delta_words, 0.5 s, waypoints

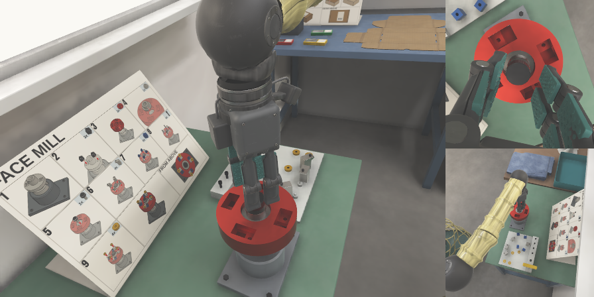R 5 312 310, 0 100 0, 30 0 -95, 43. Base. Camera 522, -8 61 79, 99 14 0

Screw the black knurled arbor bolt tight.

R left 1 down 25 away 1 B500500500
